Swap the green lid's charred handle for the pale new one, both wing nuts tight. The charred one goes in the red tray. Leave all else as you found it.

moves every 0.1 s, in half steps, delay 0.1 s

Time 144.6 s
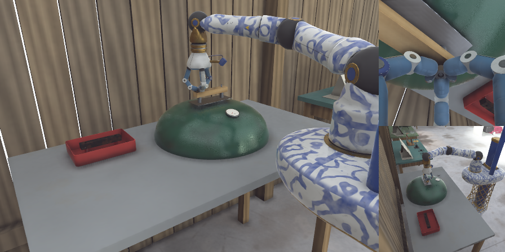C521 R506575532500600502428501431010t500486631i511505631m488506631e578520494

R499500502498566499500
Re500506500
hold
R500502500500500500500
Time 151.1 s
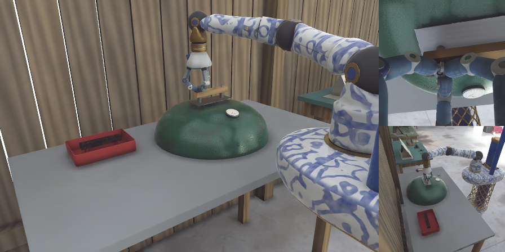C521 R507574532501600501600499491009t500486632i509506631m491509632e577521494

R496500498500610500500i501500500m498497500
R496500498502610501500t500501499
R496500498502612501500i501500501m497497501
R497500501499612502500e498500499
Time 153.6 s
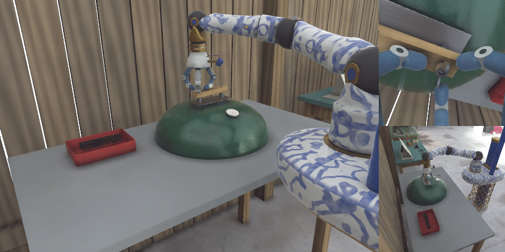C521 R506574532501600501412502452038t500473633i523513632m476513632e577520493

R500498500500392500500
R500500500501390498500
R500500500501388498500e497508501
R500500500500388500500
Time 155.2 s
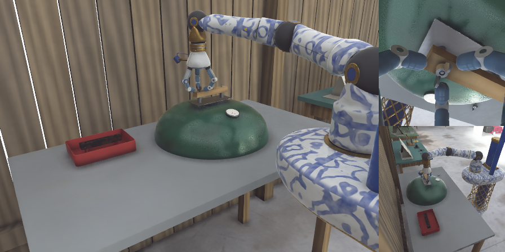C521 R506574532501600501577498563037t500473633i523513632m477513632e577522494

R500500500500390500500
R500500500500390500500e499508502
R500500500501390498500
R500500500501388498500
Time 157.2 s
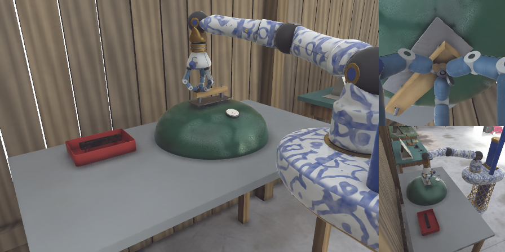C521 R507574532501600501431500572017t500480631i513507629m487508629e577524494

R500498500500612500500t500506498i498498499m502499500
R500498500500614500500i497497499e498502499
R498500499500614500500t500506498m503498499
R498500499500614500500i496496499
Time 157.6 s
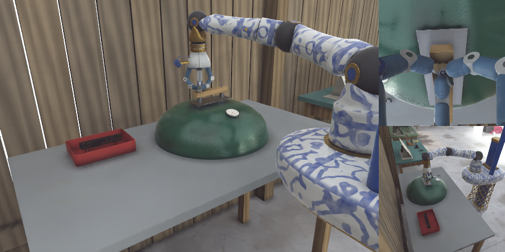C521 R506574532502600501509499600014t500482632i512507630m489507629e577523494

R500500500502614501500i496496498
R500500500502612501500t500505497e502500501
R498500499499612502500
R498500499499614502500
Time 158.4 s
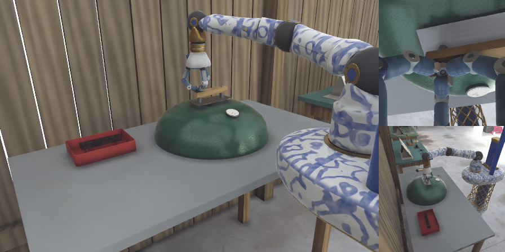C521 R506574532501600500597499476011t500485631i512507631m490506629e577522494

R497500501502614501500i495497497e500500500
R500500500502614501500
R500500500500614500500
R500500500500614500500
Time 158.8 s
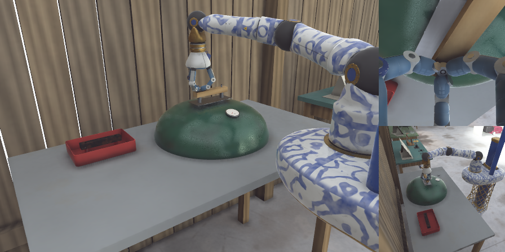C521 R506574532501600501546501411011t500485631i512507631m490506629e577521493

R500500500500614500500e500504500
R500498500499612502500
R500500500499612502500
R500500500500614500500
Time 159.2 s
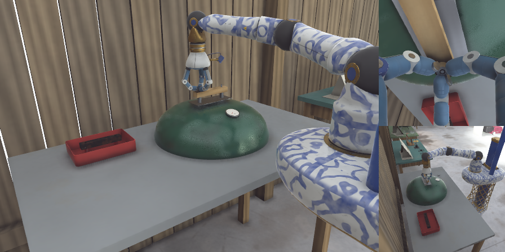C521 R506574532501600501462501407011t500485631i512507631m490505629e576521493

R500498500500614500500
R500498500500606500500
R501498498500566500500
hold
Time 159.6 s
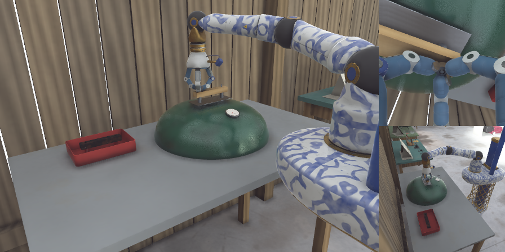C521 R506574532501600501409501458011t500485631i512507631m490505629e576519493

hold
R501498498500500500500
hold
hold
R499498497500496500500e499510502
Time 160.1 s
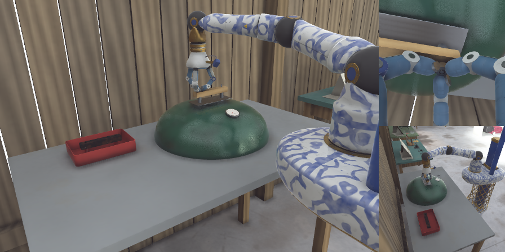C521 R506574532501600501403501476011t500485631i511507630m489505629e577519493

R499496497500494500500t500500499i500500499m499502500e500506500
R499496497500492500500t500494500i507503501m493506502
R499498497500492500500t500489501i511506502m489508503
R501498498500494500500t500489502i511506502m489508503
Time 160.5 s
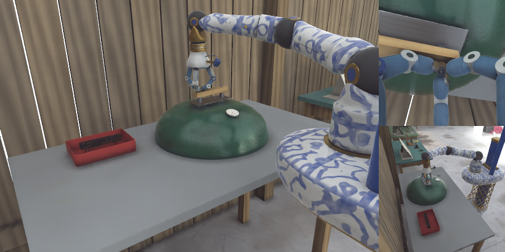C521 R506574532501600500404501472018t500481632i514508631m486507630e577520493

R503500499501490498500t500492501
R502500501501474498500t500498500
R500500500500452500500
R500500500500424500500
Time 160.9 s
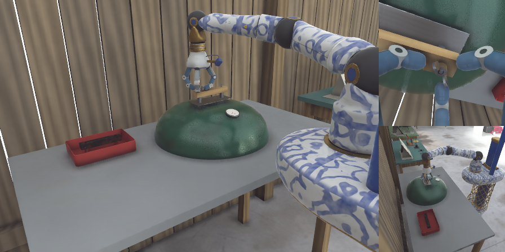C521 R506574532502600501409502458038t500472633i523513632m477514632e577519493

R500498500500402500500t500501500
R500498500500392500500
R500500500500388500500e501510503
R500500500500388500500
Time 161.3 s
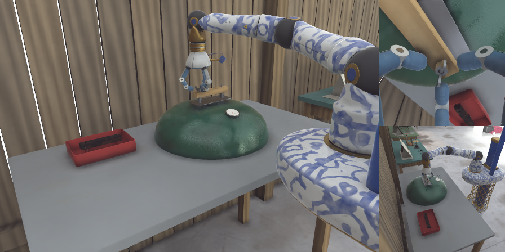C521 R506574532501600501462501408037t500473633i523513632m477514632e577519493

R500500500500388500500
R501500498500388500500
R500500500500390500500
R500500500500390500500e497506501
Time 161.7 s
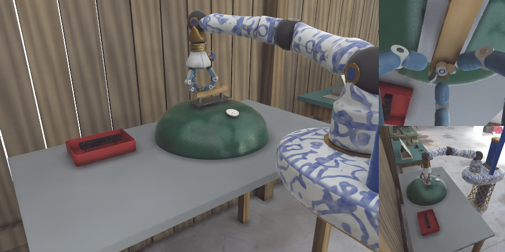C521 R506574532501600501544500410037t500474633i523513632m477514632e577521493

R500500500500390500500
R500498500500390500500
R500498500500388500500
R500500500500388500500e502508501
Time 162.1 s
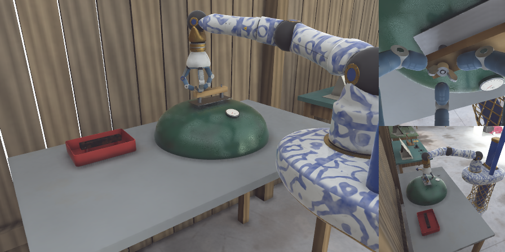C521 R506574532501600500596499473037t500474633i523513632m477514632e576521493

R500500500500390500500
R502500501500390500500
R500498500500390500500
R500498500500388500500
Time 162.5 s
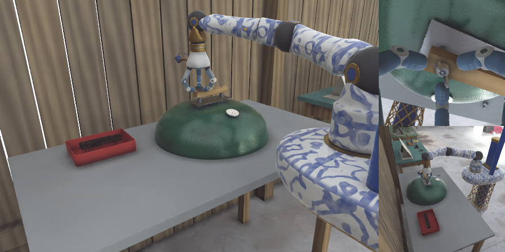C521 R506574532501600501584499554037t500474633i523513632m477514632e576522494

R500500500500388500500
R500500500500388500500e499508502
R500500500500390500500
R500500500500390500500
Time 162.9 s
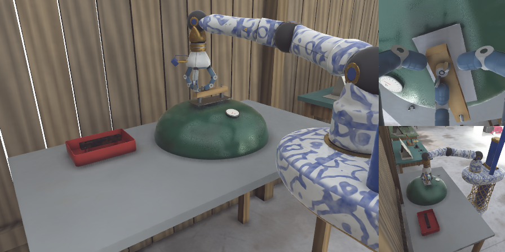C521 R506574532501600501525499597037t500474633i523513632m477514632e577523494

R501500498501388498500
R501500498501388498500
R500500500498398499500e498508499
R502498501498436499500
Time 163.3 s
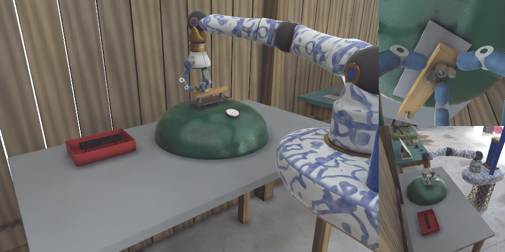C521 R506574532501600501437500577037t500474633i523513632m477514632e577523494

R500500500
hold
R500500500500500500500
hold
R500498500
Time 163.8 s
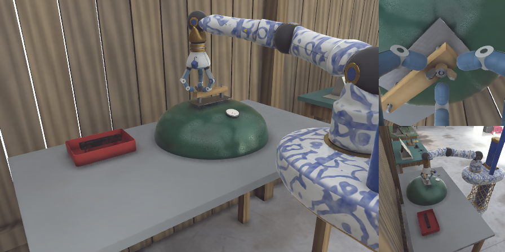C521 R506574532501600501423501564037t500474633i523513632m477514632e576524494

Rt500503500i498499500m502499500
R498500499t500508500i493496500m507496500
R498502499t500511500i490494500m510494500
R500502500500502500500t500499500i499500500m501499500
R500500500500504500500t500501499i497498498m503498498
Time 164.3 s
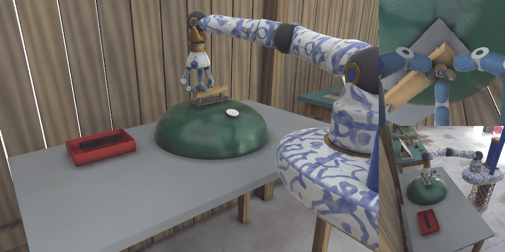C521 R506574532501600501423501564025t500481633i518510633m482511633e576524494

R500500500500506500500t500501500i497498500m503498500
R500500500500510500500t500503500
R500500500500526500500t500504500m503498501
R500498500500548500500t500501500i499500500m501500500
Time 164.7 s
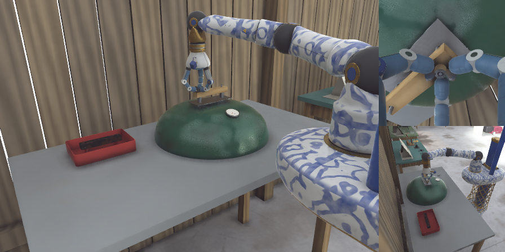C521 R506574532501600500427501568018t500482632i515508632m485508632e576524494

R500498500500576500500t500502499i497499498m503498498
R500500500502600501500t500503498i494498496m506497496
R501500503502610501500t500504497i492497495m507496495e502502501
R502498501500612500500t500504498i492497495m507496495
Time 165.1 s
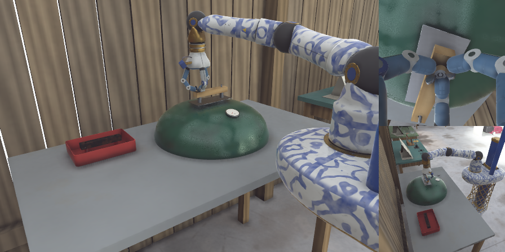C521 R506574532501600501472500596015t500485632i514506632m487508632e576523494

R500498500500612500500t500503499
R500498500500612500500i494499497m507496496
R500498500502612501500i494501498e502504501
R502498501502612501500m507495496
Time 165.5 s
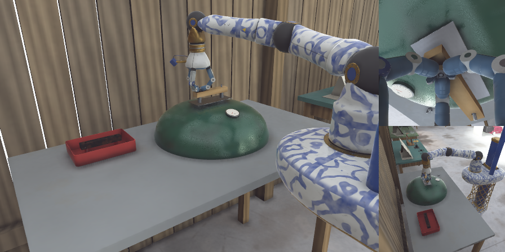C521 R506574532502600500554499584010t500488630i512503630m488508632e575522493

R502498501500612500500i495502499m506495496
R500498500500612500500i496502500m505495497
R501500498502612501500t500500501i497503500m504496497
R501500498502612501500t500499501i498503500m503496497
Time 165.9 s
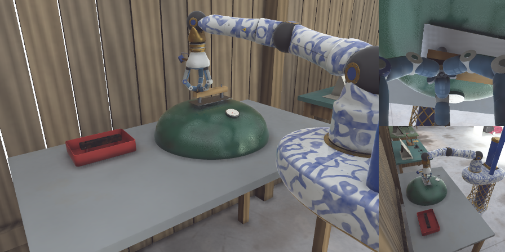C521 R506574533502600500599498515010t500488630i512504631m488508632e576522493

R501500498500612500500m502497498e500502500
R500500500500612500500t500499500i499503500m502498498
R500500500500612500500m501499499
R501500498500612500500t500499500i498501499
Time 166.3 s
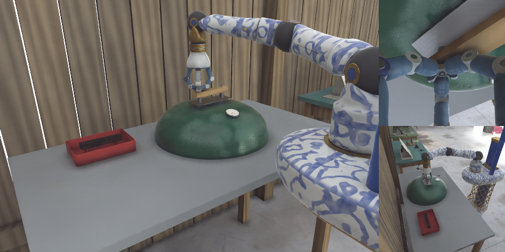C521 R506574532501600500577499436011t500487631i512505632m488507632e576522493

R501500498500612500500i497500499m503499499e502500501
R501500498500612500500t500499501i499502501m500500501
R499500497500612500500i499503502
R499498497500612500500t500500501
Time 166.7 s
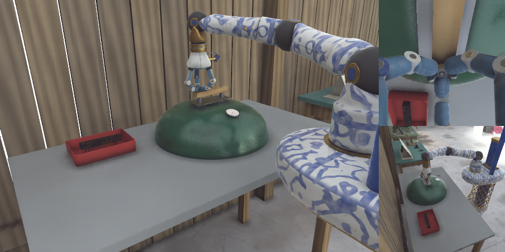C521 R507574532501600500503500400012t500486631i513504632m488507632e577521494

R499500497500612500500i499504501e500500500
R498500499500612500500i499505501
R498500499500612500500
R498500499501604498500i498505500m501500499
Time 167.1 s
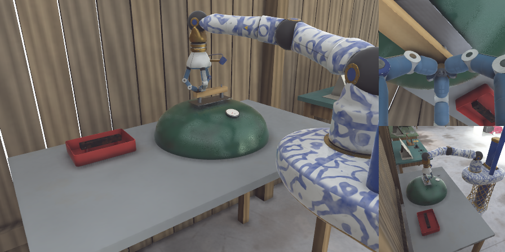C521 R507574532501600500435501424012t500486632i513505633m487507633e577520493

R498500499500566500500
Ri498505500
R498500499
hold
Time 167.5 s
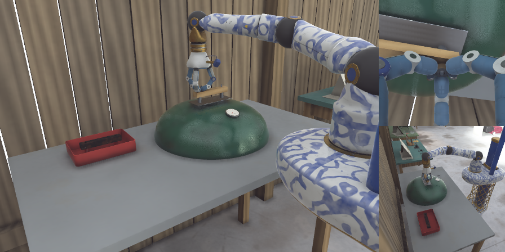C521 R507574532501600501403501476013t500486632i512507633m487507633e577519493

hold
R497498501500496500500t500497500i502505500m499502499
R497498501500494500500t500490500i507509500m493505499
R497498501500492500500t500484501i512511500m489507499
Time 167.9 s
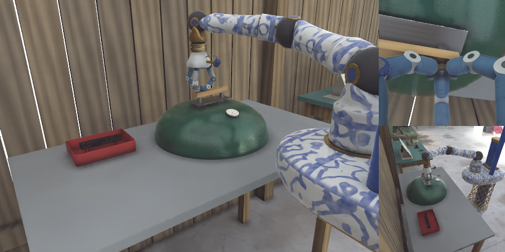C521 R507574532501600500403501475014t500485632i513508633m487507633e577519493

R497498501500492500500t500489500i512510499m491505500
R500500500500494500500t500496500i507502500
R500500500500490500500i501497500
R500500500500474500500t500502500m500500501
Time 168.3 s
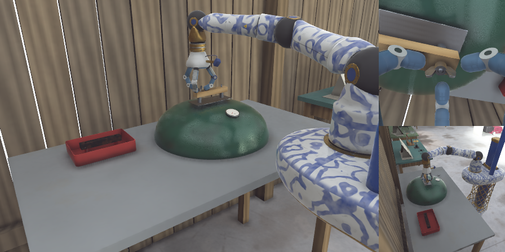C521 R506574532501600500405501470041t500472633i525518632m477514632e577519493

R500500500501452498500i498497500e500506500
R502500501501424498500i499498500
R500500500500402500500
R500498500500392500500
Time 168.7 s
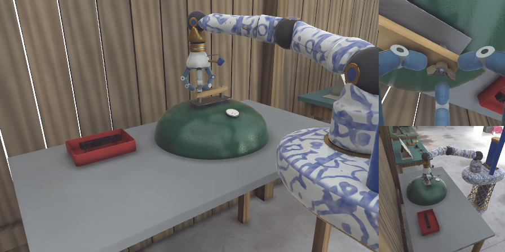C521 R506574532502600501421502438037t500473633i523514632m477514633e576520493

R500498500500388500500e499508502
R500498500500388500500
R500500500500390500500
R501500498500390500500
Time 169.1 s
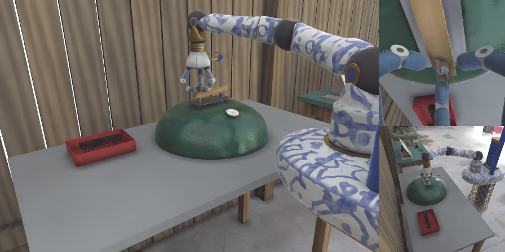C521 R506574532501600501493501400037t500473633i523513632m477514633e576521493

R501500498500390500500
R500500500500388500500e496510503
R500500500500388500500
R500500500500388500500
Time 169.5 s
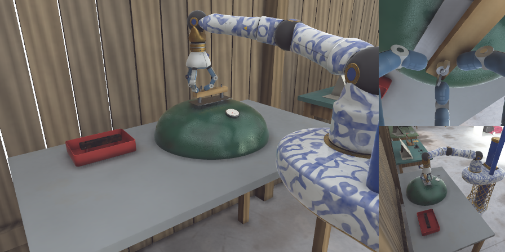C521 R506574532501600500570499428037t500473633i523513632m477514633e576522493

R502498501500390500500
R500500500500390500500
R500500500500388500500
R500498500500388500500
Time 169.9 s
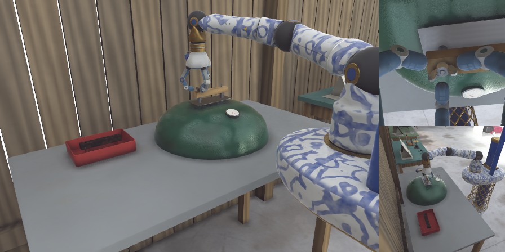C521 R506574532501600500600499505037t500473633i523513632m477514633e576522494

R500498500500390500500e497506501
R500500500500390500500
R500500500500388500500
R502500501500388500500
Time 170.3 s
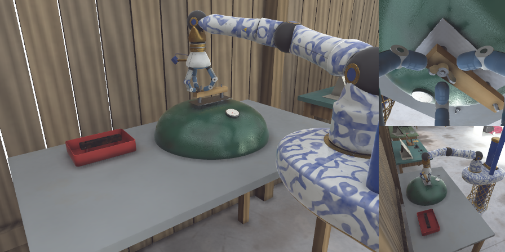C521 R506574532501600501563499578037t500473633i523513632m477514633e576523494

R500500500500390500500
R500500500501390498500e497506501
R500500500499388497500
R500500500498388499500
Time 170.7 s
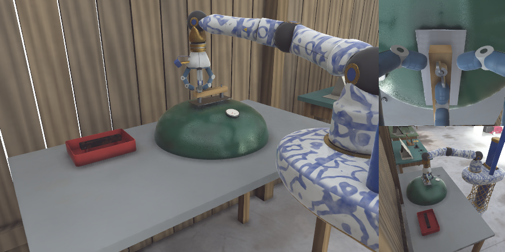C521 R506574532501600501484499599037t500473633i523513632m477514633e577523494

R500498500500396500500
R500500500500436500500
R500500500
hold
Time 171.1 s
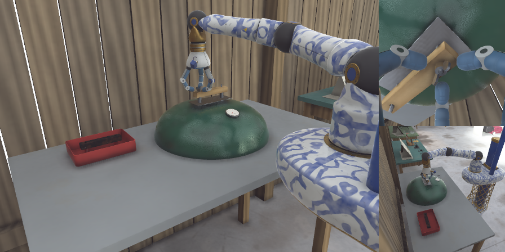C521 R506574532501600501424500565037t500473633i523513632m477514633e576523494

R501500498500500500500
R501500498
hold
R500500500500502500500t500502500i498499500m503498500
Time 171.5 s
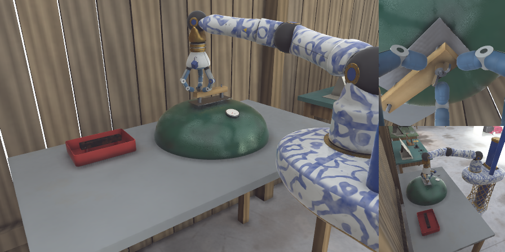C521 R506574532501600501423501564037t500473633i523513632m477514633e576523494

R499500502500506500500t500508500i493496500m507495500
R498502504500510500500t500511500i490494500m510494500
R499502502500510500500t500500499i499500499m501499499
R500500500500508500500t500501498i497498498m504498497
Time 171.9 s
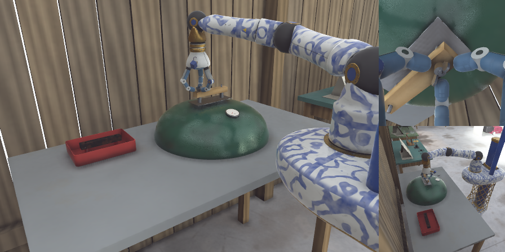C521 R506574532501600501426501567024t500480633i518510633m483510633e576523494

R500498500500506500500t500501500i497498500m503498500
R500500500500510500500i497498501
R500500500500526500500t500504501i497498501
R502500501500546500500t500501500i499500500m501500500e502508501
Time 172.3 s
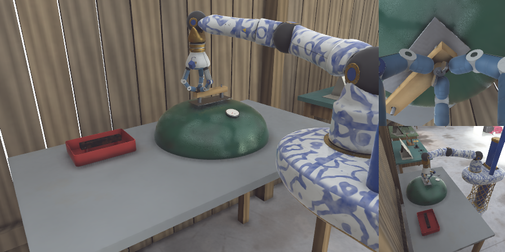C521 R506574532501600501430501572018t500482632i515508632m486508633e576523493

R502498501500576500500t500502499i496498498m504498498
R503500499500602500500t500504497i494497496m507495495
R503498499502614501500t500505497i493496496m507494495
R501498498502616501500
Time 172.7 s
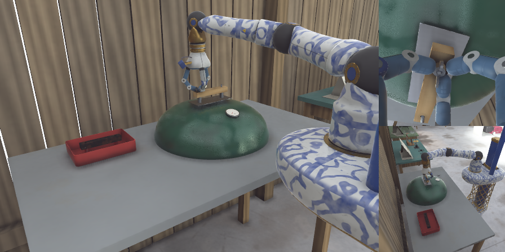C521 R506575533502600500478500598012t500484632i511507631m489509632e576523494

R501498498500616500500t500505498e500502500
R501498498500614500500
R502498496500614500500t500504498i498498499m503494497
R500498496500616500500t500503499i499499500m502495499
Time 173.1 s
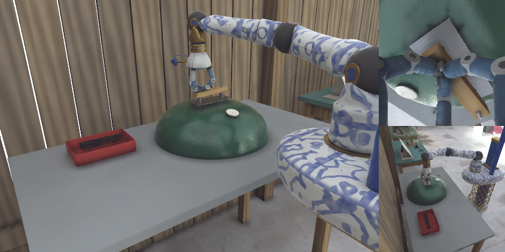C521 R507574533502600500561499579008t500485632i509506630m492508631e576523494

R499498497500616500500t500502499i500499500m500495499e500500500
R499498497502614501500t500501499m499496499
R499500497503616499500t500501499i501500500m499496499
R497500496500616500500i501500501
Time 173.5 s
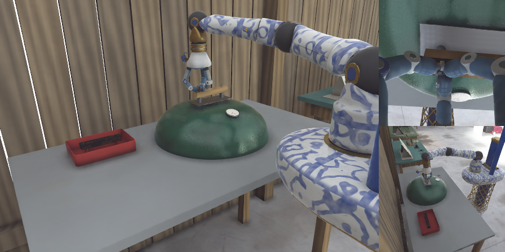C521 R507574532501600500600499505009t500485632i510506631m491509632e577522494

R496500498500616500500t500501500m498497500e496500498
R496498498500616500500i501500501
R496498498500616500500
R496500498502614501500e499500502
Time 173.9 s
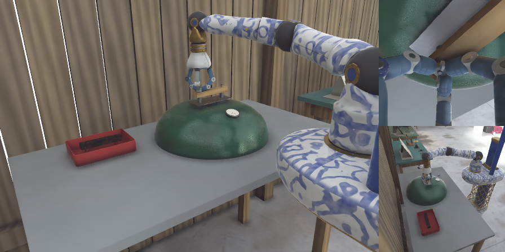C521 R507574532502600500567499426011t500485632i511506632m491509632e577522494

R496500500502614501500t500500499m498497500
R497500501500616500500m499497500
R497498501500616500500
R497498501500608500500t500501500
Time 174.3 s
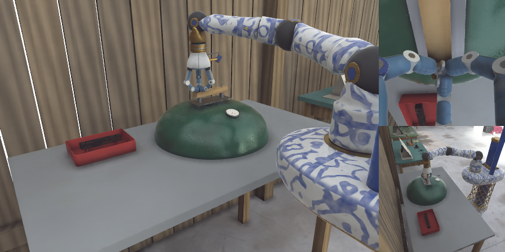C521 R506574531501600501487501401011t500484632i511506632m491508632e577521494

R499500502500566500500e493506501
R499500502500524500500
R499500502
hold
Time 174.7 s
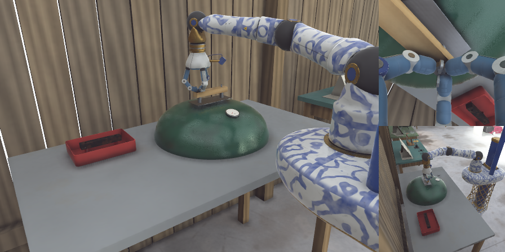C521 R506574532501600501439501421011t500484633i511506632m492508632e577521493

hold
R501498503500496500500t500498499i503502500m496499500
R503498504500494500500t500493500i508505501m490503501
R503498504500492500500t500490501i511506501m486505501
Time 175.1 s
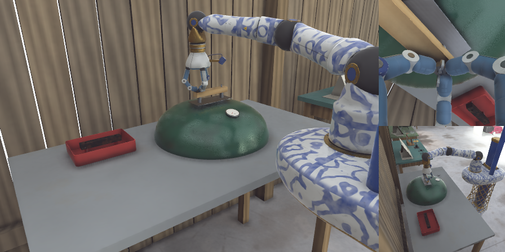C521 R506574532501600501440501420012t500484633i512507632m491509632e577521493

R501498503500492500500t500492501i509505501m487504501
R499498502500494500500t500495500m489502500
R500500500500490500500m495501500
R501500498500474500500m499500500
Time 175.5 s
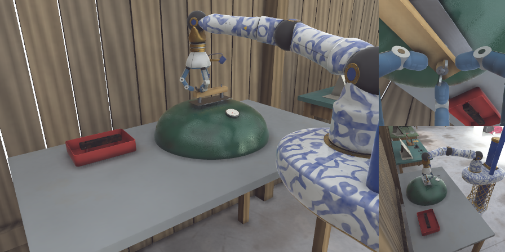C521 R506574532501600501445501417036t500474633i522513633m477513633e576521493

R500500500498452499500m501500500
R500498500498422499500
R500500500500398500500
R500500500500386500500
